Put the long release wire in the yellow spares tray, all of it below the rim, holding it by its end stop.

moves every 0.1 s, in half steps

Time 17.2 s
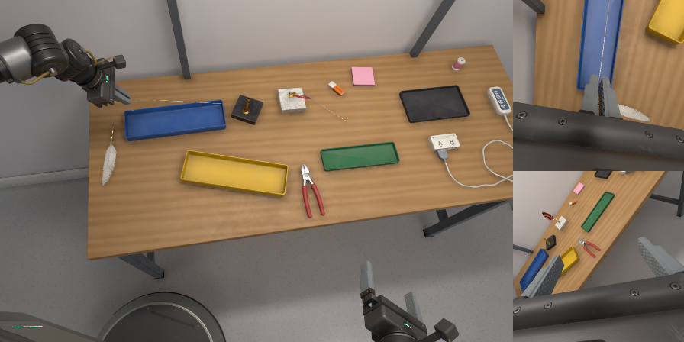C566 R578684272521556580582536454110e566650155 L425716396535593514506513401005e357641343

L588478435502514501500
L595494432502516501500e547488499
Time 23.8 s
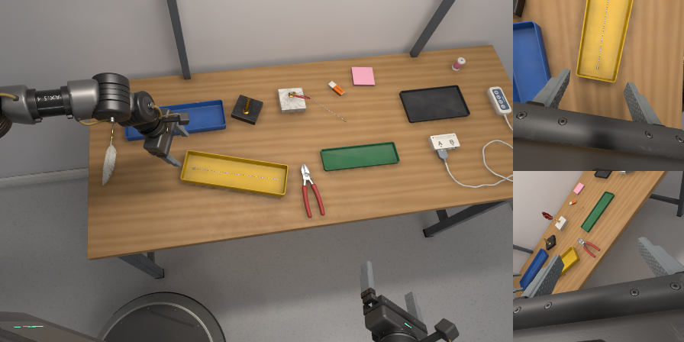C566 R578684272521556580582536454110e566650154 L462727364536593499482506402080e381645343

hold
hold
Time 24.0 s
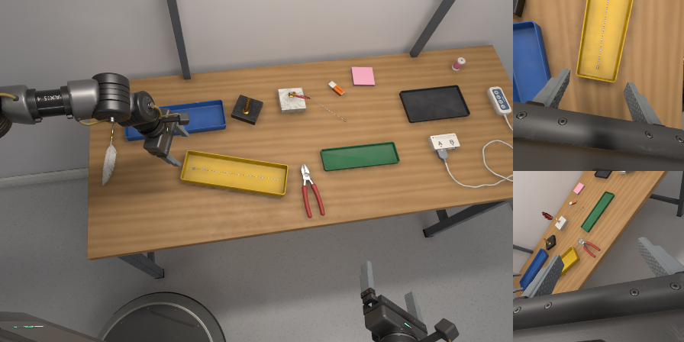C566 R578684272521556580582536454110e566650155 L462727364536593499482506402080e381645343

hold
hold
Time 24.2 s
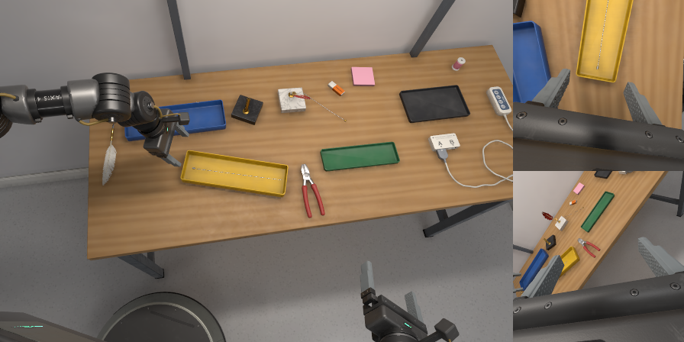C566 R578684272521556580582536454110e566650155 L462727364536593499482506402080e381645343

hold
hold
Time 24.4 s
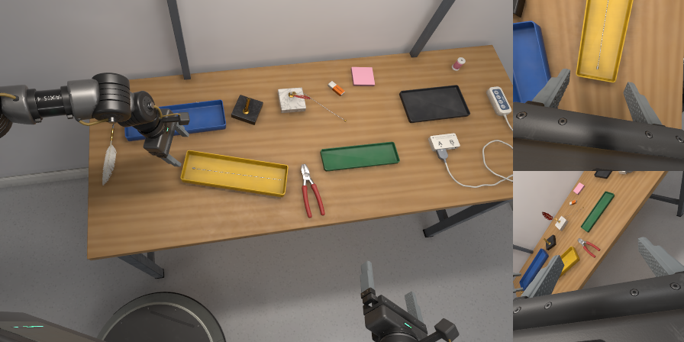C566 R578684272521556580582536454110e566650155 L462727364536593499482506402080e381645343

done
